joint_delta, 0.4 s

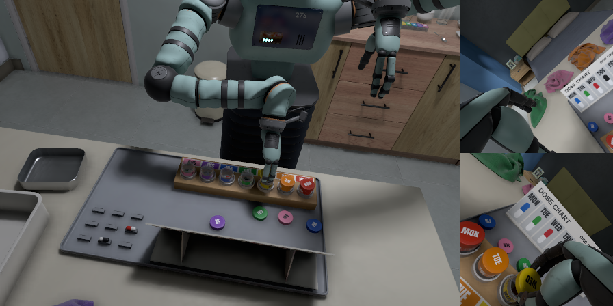R joints 68 35 -67 113 73 -121 134, 470 -47 94, 0 0 -100, 99 -15 0, 34, tips 13 16 105, 18 63 105, 3 62 105. L joints 122 65 -80 113 118 -99 107, 474 109 390, 0 0 -100, -100 0 0, 81, tips 13 10 103, 18 -89 104, 3 -90 105. Torso joints 246. Base. Camera 1042 -196 721, -71 5 -70, 0 100 7

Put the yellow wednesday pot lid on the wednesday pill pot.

R499493498496495502501485t501512498i500493499m500496499 L499500500500500501500500 B500500500
